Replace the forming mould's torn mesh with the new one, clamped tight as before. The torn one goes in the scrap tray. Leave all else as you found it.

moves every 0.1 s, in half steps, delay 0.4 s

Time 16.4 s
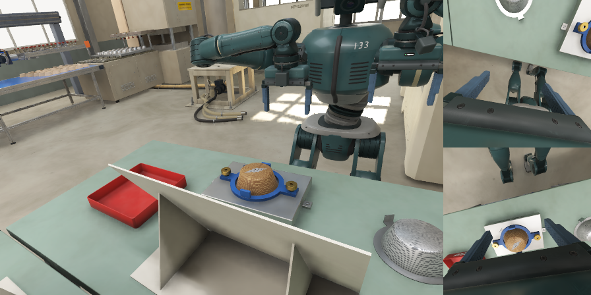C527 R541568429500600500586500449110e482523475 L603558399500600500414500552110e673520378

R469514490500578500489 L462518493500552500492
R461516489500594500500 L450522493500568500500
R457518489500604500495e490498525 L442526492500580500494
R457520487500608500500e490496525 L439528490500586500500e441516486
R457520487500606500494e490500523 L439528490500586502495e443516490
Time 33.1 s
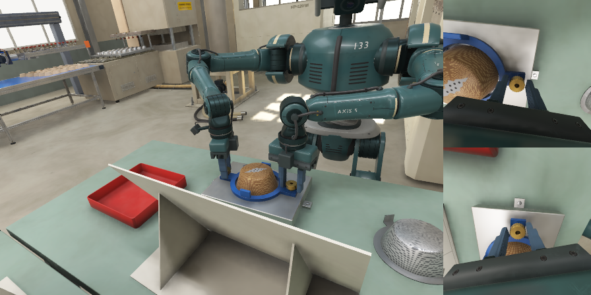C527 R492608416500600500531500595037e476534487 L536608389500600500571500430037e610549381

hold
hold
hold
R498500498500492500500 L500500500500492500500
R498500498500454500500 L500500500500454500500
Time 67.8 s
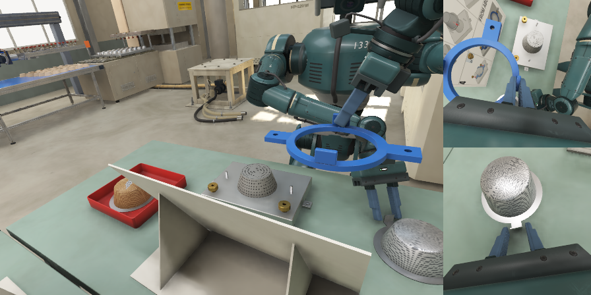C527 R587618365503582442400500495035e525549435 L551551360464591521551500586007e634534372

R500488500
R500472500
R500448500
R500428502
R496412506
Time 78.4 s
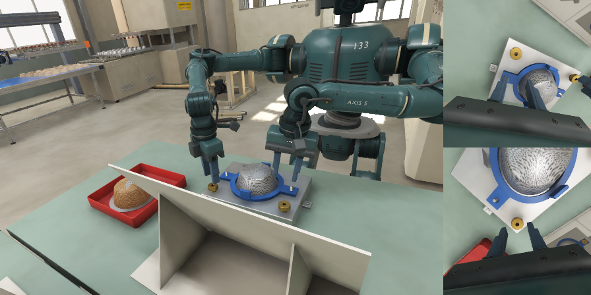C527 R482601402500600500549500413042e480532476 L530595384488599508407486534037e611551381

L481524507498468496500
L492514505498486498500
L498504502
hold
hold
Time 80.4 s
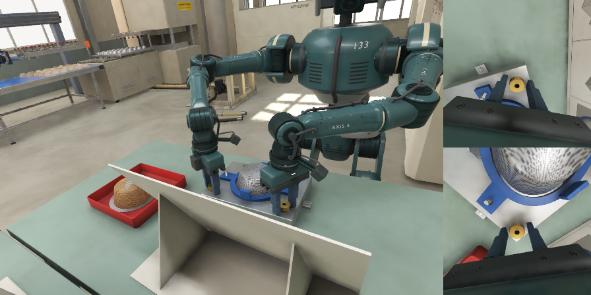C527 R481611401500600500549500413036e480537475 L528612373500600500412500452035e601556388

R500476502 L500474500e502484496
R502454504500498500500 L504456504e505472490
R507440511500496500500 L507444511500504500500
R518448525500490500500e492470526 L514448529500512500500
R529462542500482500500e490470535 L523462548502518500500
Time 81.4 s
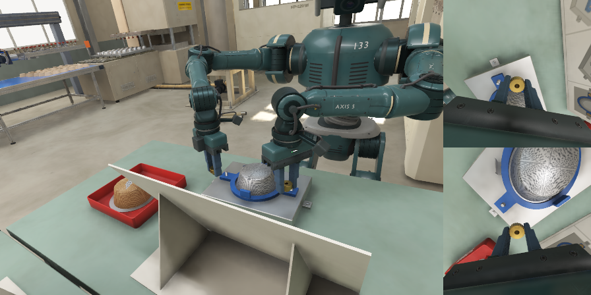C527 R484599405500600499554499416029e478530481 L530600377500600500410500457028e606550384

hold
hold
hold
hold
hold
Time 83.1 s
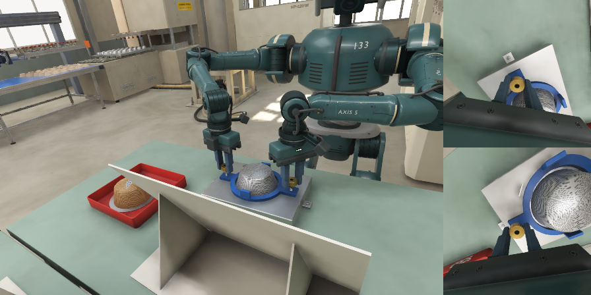C527 R491605416500600500570500429029e476532488 L536605388500600500406500467028e610556382

R500502500500456502500 L500502498498458500500
L500500498498484500500
hold
hold
R500500500500500500500
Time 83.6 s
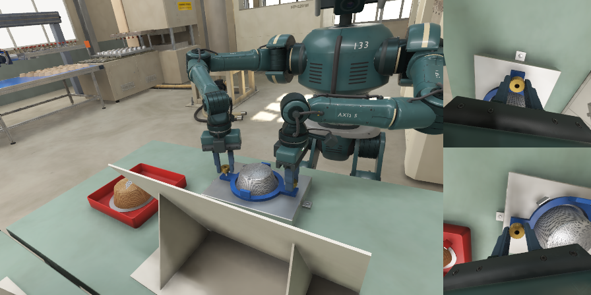C527 R492606416500600499600500493029e475533488 L536606389500600501451500413028e611558382

hold
R500502500 L500502498
R500506500 L500506498
R500508500 L500510498
R500508498 L500508498
R498506500500524500500 L500504498500526500500
R498504500500568500500e500494500 L500506496500570500500e500488496
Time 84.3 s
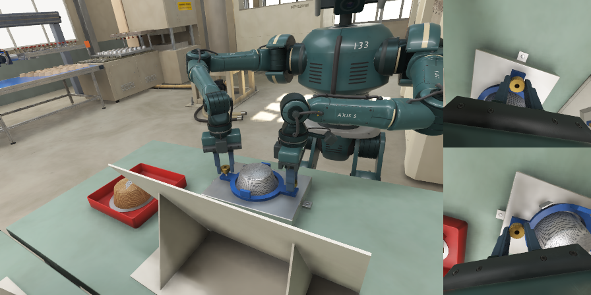C527 R492606416500600500600500500029e475534488 L536607389500600500458500409028e611559383

R498504500500600500500 L498506498498600500500
R498504500500610498500 L498506498498610500500
R498504500502612498500 L498506498498612500500
R498504500500612498500e502492496 L498506498498614500500
R498504500500612498500 L500506498498614502500e500490496
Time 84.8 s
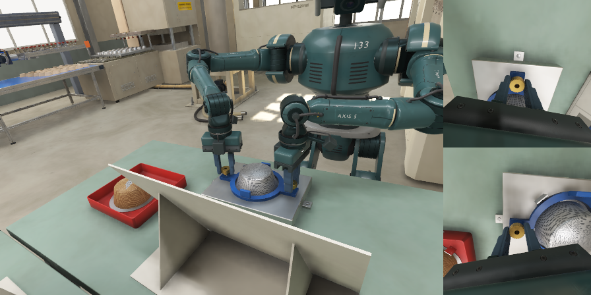C527 R492607416500600500595500468029e476534487 L536608389500600500430500429028e611558382

R498504500500612498500 L500506498498612502500
R498504500500612498500 L500506498498612502500
R498504500500612498500 L500506498498614500500e500490498
R500504500500612498500 L500506500498614500500
R500504500500610498500 L500506500500612500500
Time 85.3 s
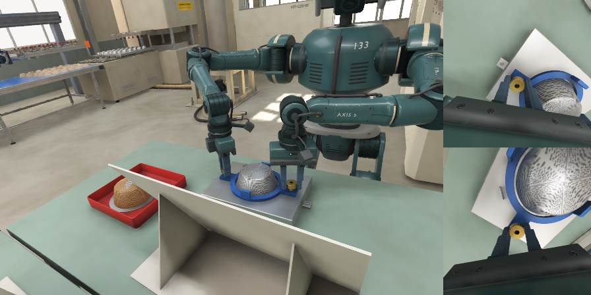C527 R491607416500600500519500402029e476532487 L536608389500600500403500524028e610555382

R500504500500610498500e502494498 L500506500500612500500e504490498
R500504498500612498500 L500506500498612500500
R500504498500612498500 L502506498498614500500
R500504498500612498500 L502506498498614500500
R500504498500612498500e502494496 L502506498498612500500e502492498
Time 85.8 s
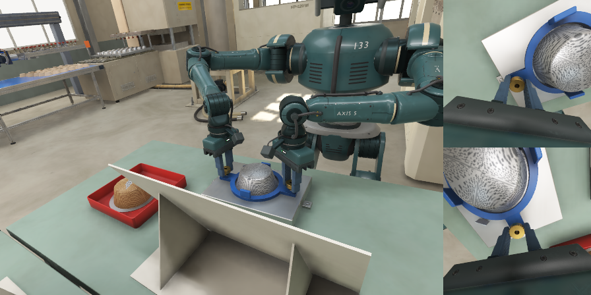C527 R492607416500600500425500433029e476532487 L536608389500600500471500596028e610553382

R500504498500610498500 L502506498498612500500
R500504498500610498500 L502506498498614500500
R500504498500612496500 L502506498498614502500
R498504498500612496500e502492496 L502506498498612502500e504492496
R498504496500612498500 L502506498498612500500
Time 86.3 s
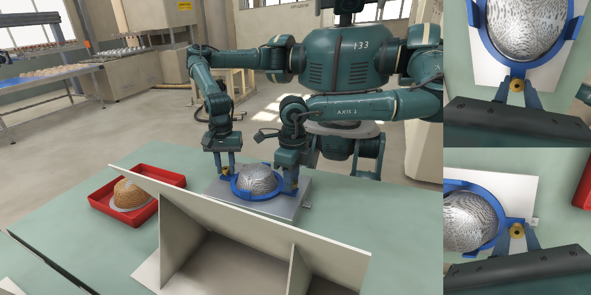C527 R492607417499600500402499521029e476530487 L536608389500600500560500580028e610551381

R498504496500610498500 L502506498498612500500
R498504498500610498500 L502506498498614502500
R498504498500612498500 L502506498498614502500e506494496
R498504498500612500500 L502506496500612500500
R498504498500586500510e502492498 L502506496500588500510
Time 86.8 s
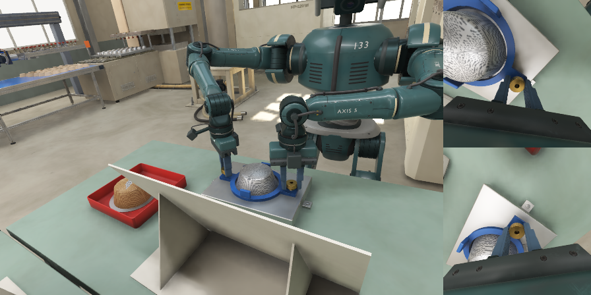C527 R492607416500600500479500598029e477528486 L536608389500600500598500478028e610549381

R498504498500542498508 L502506498500544500509
L500504500
hold
R500500500500474500500 L500500502500476500500
R500500500500430502500 L500500500500432500500
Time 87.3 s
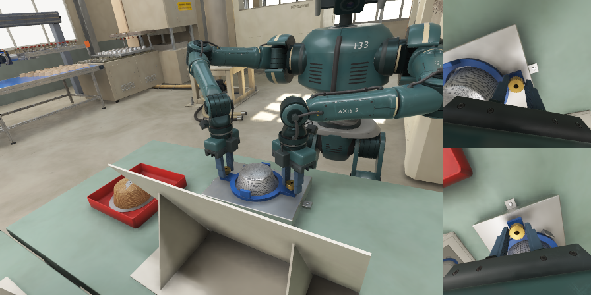C527 R492608416500600500563500577037e477526485 L536608388500600500543500410037e611549381

R498500500500400502500 L498498500500400500500
R500498500498392500500e498502502 L500498500500390500500e498498498
R500500502498390500500 L500500500502390500500
R500498502500390502500 L500498500502390500500
R500500500500390502500 L500500500502390498500
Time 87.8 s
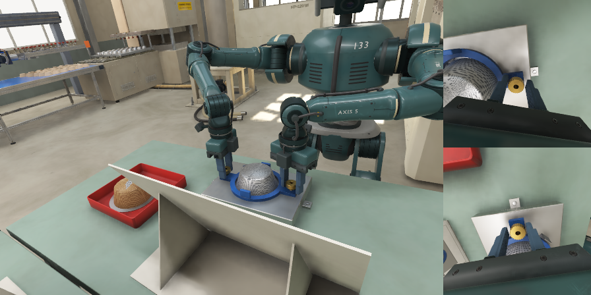C527 R492608416500600500535500594037e477527485 L536608389500600500569500428037e611549381

R500500500498390500500 L498500500500390498500e498500502
R500500500500390500500e500500500 L498500500500388500500
R500498500500388502500 L500498502500388500500
R500498500498388502500 L500498500502390500500
R500500502498390500500 L500500500502390500500
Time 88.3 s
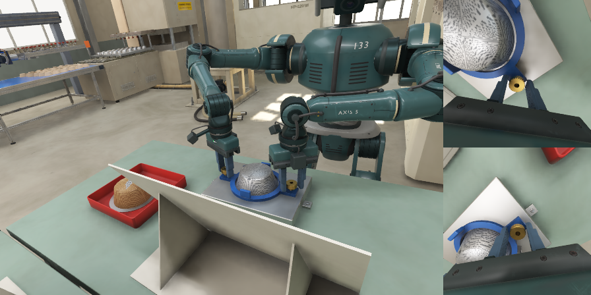C527 R492607416500600500446500584037e477529486 L536608389500600500599500513037e611550381

R500502500500390500500 L500500500502390498500
R500500498500390502500e500502498 L500500500502390498500e496502502
R500500500500390502500 L500502500500390500500
R500500500500390500500 L500500500500390500500
R500502502500390500500e500502500 L500500500502390500500
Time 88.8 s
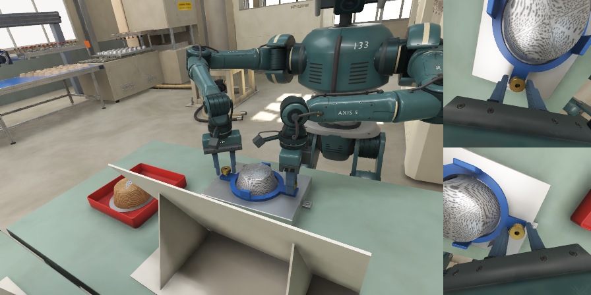C527 R492607416500600500401500485037e476530487 L536608389500600500529500596037e611552381

R498500500498390500500 L500500500502390500500
R500498500498388500500 L500500500500390498500e500504502
R500500500500390500500 L500500500500390498500
R500502500500390502500 L500500500502390500500
R500500498500390502500 L500500500502390500500
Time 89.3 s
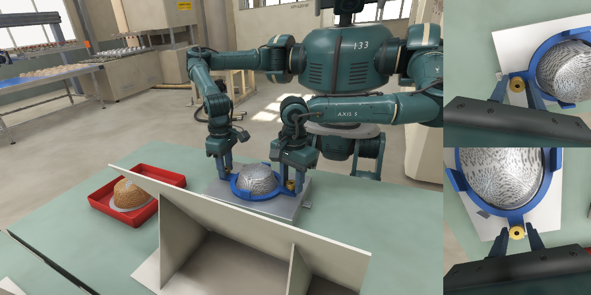C527 R492607416500600500463500407037e476532487 L536608389500600500432500574037e611554381

R500500500500390500500e500500500 L500500500500388500500e498506502
R500500500500390500500 L498500500500388500500
R500500500498390502500 L500500500500390500500
R500500500498388502500 L500500500502390500500
R500500500500414500500e500498500 L500500500502416500500e502504500
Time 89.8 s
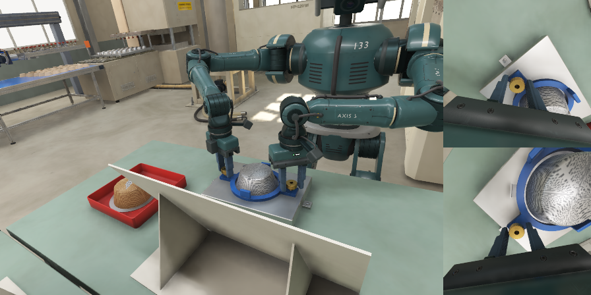C527 R492607416500600500553500415037e476533487 L536608389500600500401500489037e611556382

R500500502500458500500 L500500500500458500500
R500500500500490500500
L500500500
R500500500500500500463 L500500500500502500463
R500500500500500500500
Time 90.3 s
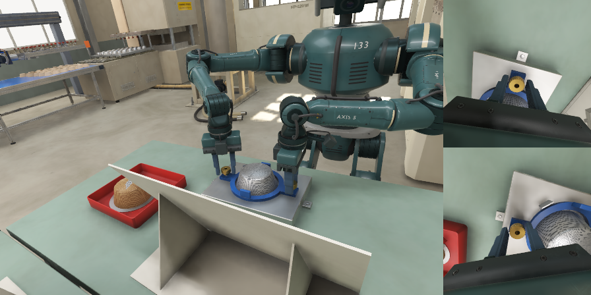C527 R492607416500600500600500499037e475534488 L536608389500600500456500410037e610558383

hold
hold
hold
hold
hold
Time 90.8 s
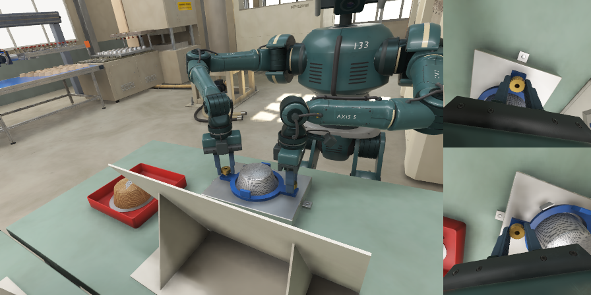C527 R492607416500600500600500500029e475534488 L536608389500600500457500410028e610558383

hold
R498500500500546500500 L500500498500546500500
R498500500502594500500 L500500498498592500500
R498500500502610500500 L500500498498608500500
R498500500500612498500e502494498 L500500498498610500500e504486496
R500500500500612498500 L500500498498610502500
R500500500500612498500 L500500498498610502500
R500500500500612498500 L500500498498612502500
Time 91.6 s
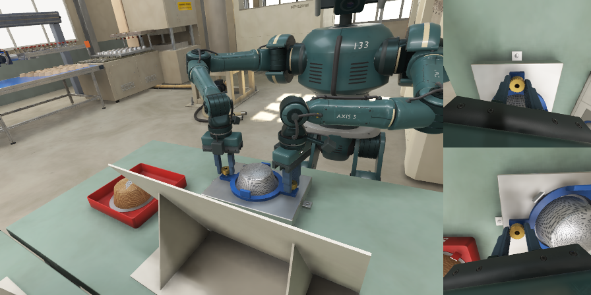C527 R492607416500600500594500467029e475534488 L536608389500600500430500429028e610558382

R500500498500610498500e502494498 L500500498498612502500e502484496
R500500498500610498500 L500502498498610502500
R500500498500610500500 L500502498500610500500
R500500498502612498500 L500502498500610500500
R500500498502610498500e502492496 L500502498498610502500
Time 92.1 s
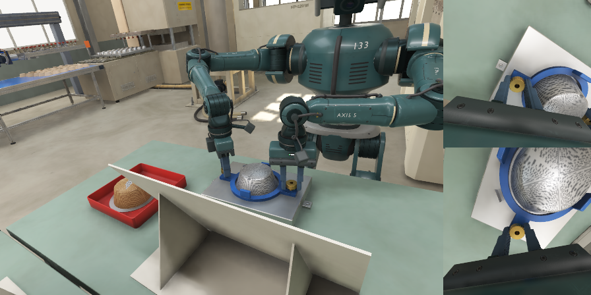C527 R492607416500600500519500402029e476533488 L536608389500600500403500525028e610555382

R500500498500610498500 L500502498498610502500
R500500498500610498500 L502502498500610500500e500488498
R500500498502612498500 L502502498498612500500
R500500498502612498500 L502502498498612500500
R500500498500610498500e502492498 L502502498498610500500
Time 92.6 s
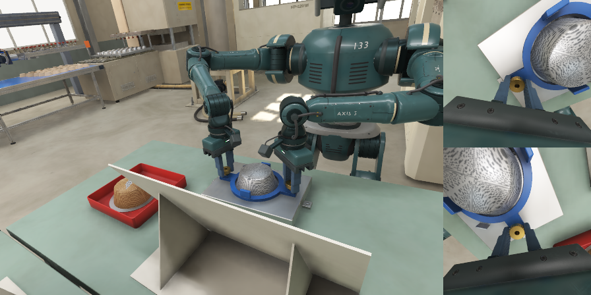C527 R492607416500600500419500442029e476531487 L536608389500600500482500598028e610553381

R498500498500610498500 L500502498498610500500
R498500498500610498500 L500502498498610500500e498490500
R498500498500610498500 L500502498498610502500
R500500498500612498500 L502502498498610502500
R500500498500612498500 L500502498498610502500
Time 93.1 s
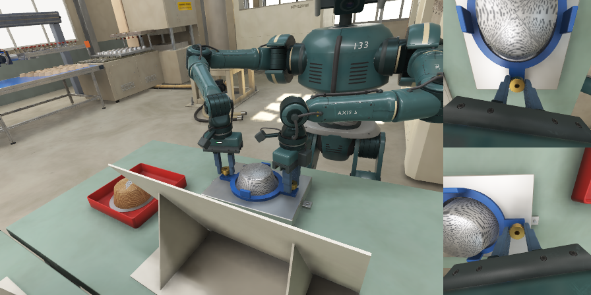C527 R492608416500600500409499541029e476530487 L536608389500600501576500565028e611551381

R498500498500610500500e502488498 L500502498498612502500e502488496
R498500498500610500500 L500502498498612502500
R498500498500610500500 L500502498498610502500
R498500498500604498510 L500502498500602502510
R500500498500564498508 L500502498500564502509
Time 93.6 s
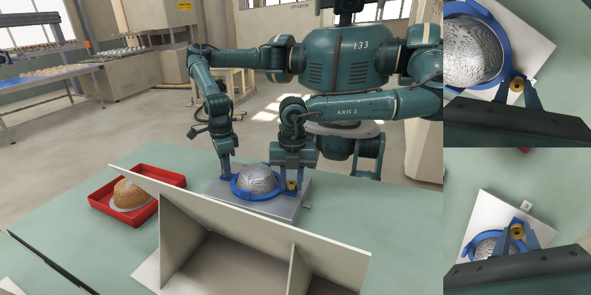C527 R492608416500600500490500599029e477529486 L536608389501600501594500467028e610550381

R500500498500522500500 L500502498500524502500
L500500502
R500500502500492500500 L500500502500492500500
R500500502500454500500e500498500 L500500500500452500500
R500500500500412500500 L500500500500412500500
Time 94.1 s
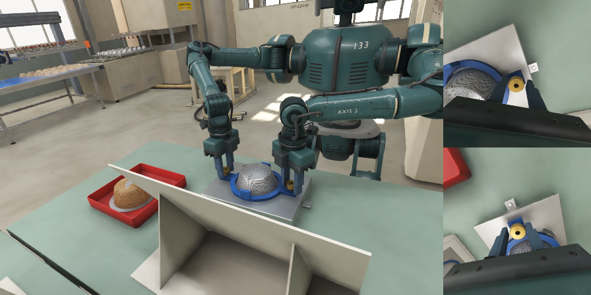C527 R492608416500600500564500577037e477527486 L536608388500600500542500409038e610549381

R500500498500394500500 L500500500502394500500e498500500
R500502500500390502500 L500500500502390498500
R500500502498390502500 L500500500500388498500
R500500502498390500500e498504504 L500500502500390500500
R500500500500390500500 L500500502502390500500
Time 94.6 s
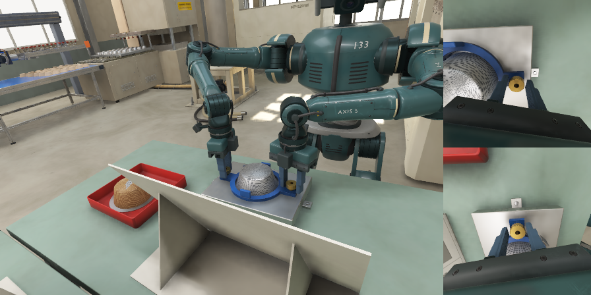C527 R492607416500600500535500594037e477527486 L536608389500600500569500428037e611549381

R500500498500388502500 L500500500502390500500e500504500
R500500500498388502500 L500500498500390498500
R500500502500390500500 L500500500500390498500
R500500502500390500500e500502500 L500500502502390500500e500502500
R500500498498390500500 L500500500502390500500
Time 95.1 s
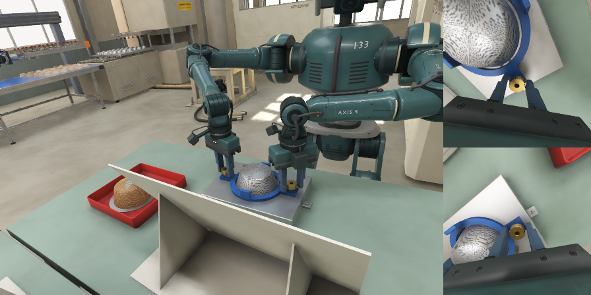C527 R492608416500600500430500571037e476529486 L536608389500600500594500533037e611550381

R500500498498390502500 L500498498500388500500
R498500500500390502500 L500500500500388500500
R500500502500390500500e500500500 L500500500502390500500
R500500500500390500500 L500500500502390500500
R500500500498388500500 L500500500502390498500e498504502
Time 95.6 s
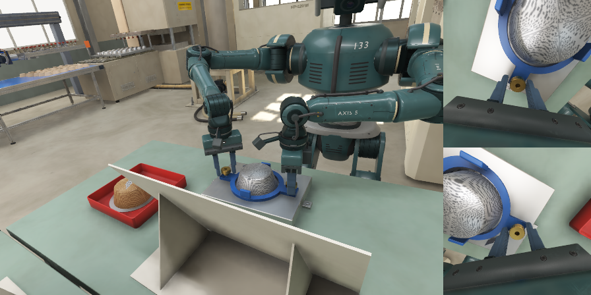C527 R492608416500600500403500475037e476531487 L536608389500600500519500598037e611551381

R500502500498388500500 L500502500502390498500
R500500500500390502500 L500500500500390500500
R500500500500390502500 L500500500500390500500e502504500
R500500500500390500500 L500500500502390500500
R500500500500390500500e500498502 L498500500502390500500
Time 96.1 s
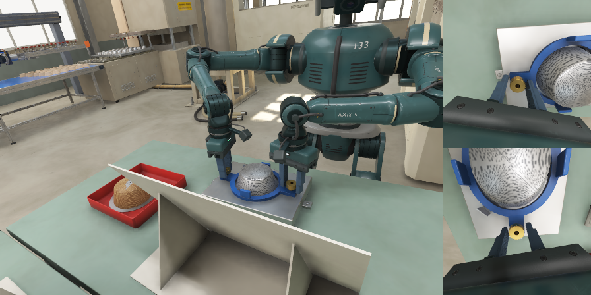C527 R492608416500600500473500404037e476532487 L536608389500600500425500566037e611554381

R500500500498390502500 L500500500500390500500
R500500500498390502500 L500500500500390498500
R500500500500390500500 L500500500502388500500
R500500500500398500500e500500498 L500500500502396500500e498508502
R500500500500436502500 L500500500500436500500
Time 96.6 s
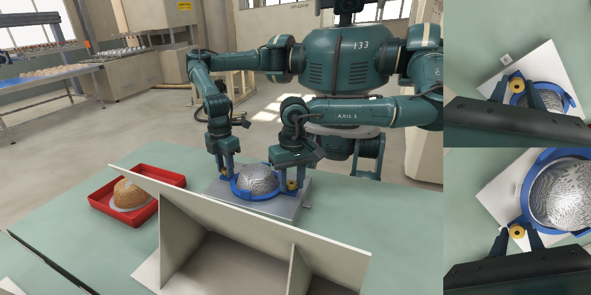C527 R492608416500600500569500428037e476533487 L536608389500600500405500469037e611556382

R500500500500476502500
R500500500500496500500 L500500500500498500500
R500500500500500500463 L500500498500500500463
hold
L500500500
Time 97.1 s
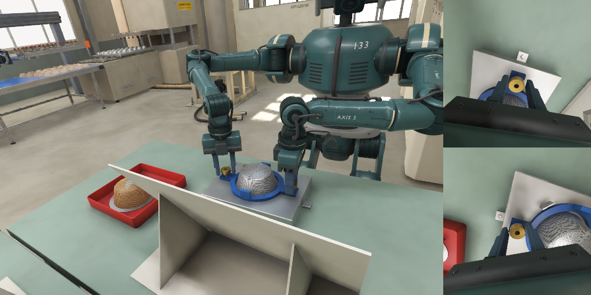C527 R492608416500600500600500500037e475534488 L536608389500600500457500410037e610558383

hold
hold
hold
R498500500500548500500 L500500498500546500500
R498500500500594498500 L500500498498592500500
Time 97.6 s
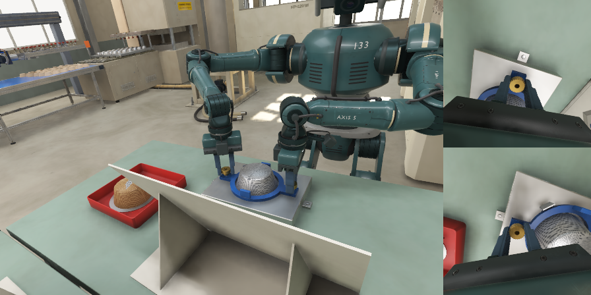C527 R492608416500600500600500500028e475534488 L536608389500600500457500410028e610559383

R498500500500610498500 L500500498498608500500e500484496
R500500500500610498500e502490496 L500500498498610500500
R500500500500610498500 L500500498498610502500
R500500500500612498500 L500500498498610502500
R500500500500612498500 L500500498498612502500
R500500500500610498500 L500500498498612502500e502486496
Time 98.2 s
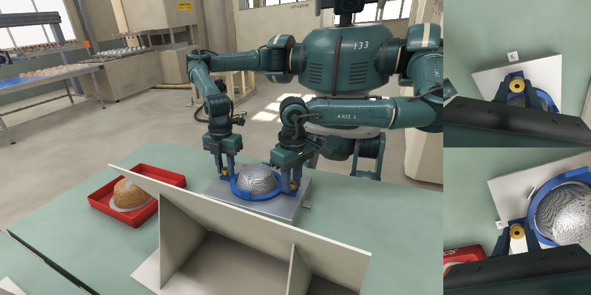C527 R492608416500600500580500440028e475534488 L536608389500600500411501454028e610557382

R500500498500610498500 L500500498498610502500
R500500498500610500500 L500500498500610502500
R500500498500610500500e502490498 L500500498500610500500
R500500498500610498500 L500500498498610500500
R500500498502612498500 L500500498498612502500e504488496
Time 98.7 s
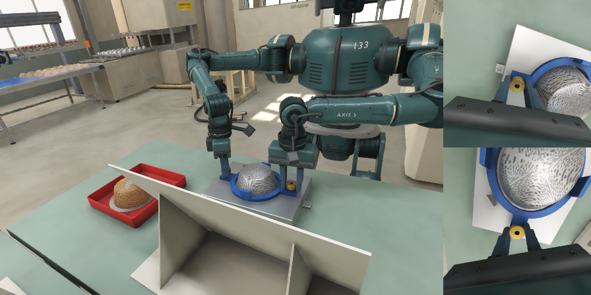C527 R492608416500600500498500400028e476533487 L536608389500600500410500545028e610554382

R500500498502612498500 L500500498500612502500
R500500498500610500500 L502500498498610500500
R500500498500610500500e502492496 L502500498498610500500
R498500498500610498500 L502500498498610500500
R498500498500610498500 L500500498498610500500e498490500
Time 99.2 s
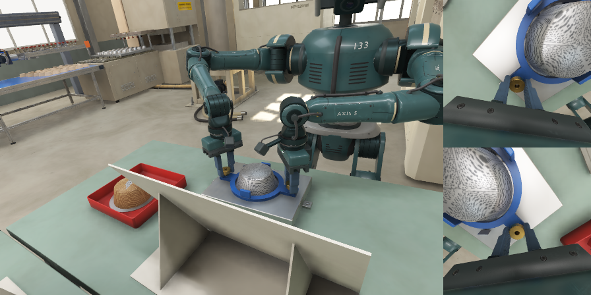C527 R492608416500600500408500460028e476531487 L536608389500600500504500600028e611552381

R498500498500612498500 L500500498498610500500
R498500498500612500500 L500500498498612502500
R498500498500610500500e502490498 L500500498498612502500e502492498
R498500498500610498500 L500500498498610502500
R498500498500612498500 L500500498498610502500
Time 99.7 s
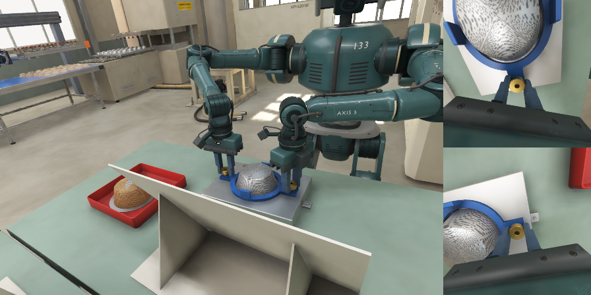C527 R492608416500600500419500559028e476530486 L536608389500600501588499548028e610551381

R498500498500612500500 L500500498498610502500
R498500498502610500500e504488496 L500500498500610502500e506492498
R498500498502602500510 L500500498500604502510
R498500498500564500509 L500500498500566502509
R500500500500524500500
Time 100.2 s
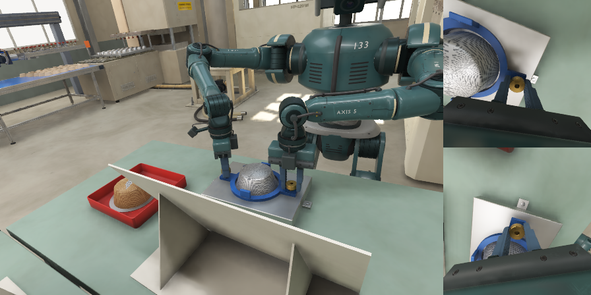C527 R492608416500600500511500599028e477528486 L536608389501600500585499448028e610549381

hold
R500500500500492500500 L500500502500492500500
R500500500500452500500 L500502502500454500500
R500500500500412500500 L500502500500412500500e500500500
R500500500500392500500 L500500500502394500500
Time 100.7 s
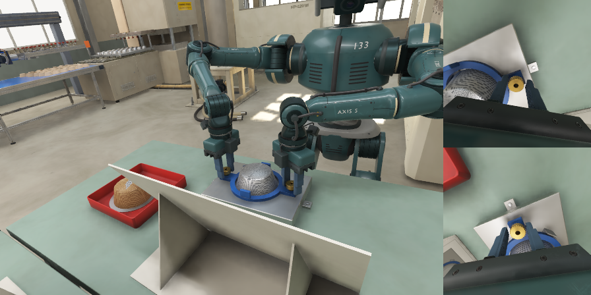C527 R492608416500600500565501576037e477527486 L536608388500600500541500409037e610549381

R500500500500390502500 L500498500502390500500
R500500500500390502500e500502500 L500500500500388500500
R500500500500390500500 L500500500500390498500
R500500500498390500500 L500500500502390498500e496500502
R500500500498390500500 L500500500502390500500
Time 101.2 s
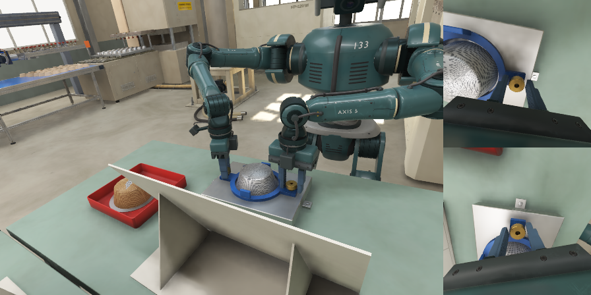C527 R492608416500600500505500600037e477528486 L536608389500600500588500452037e611549381

R500500500498388502500 L500500500500390500500
R500500500500388502500e500502500 L500500500500390500500
R500500500500390502500 L498500500502390500500
R500500500500390500500 L500500500502390498500e496502502
R500500502500390500500 L500500500500388498500
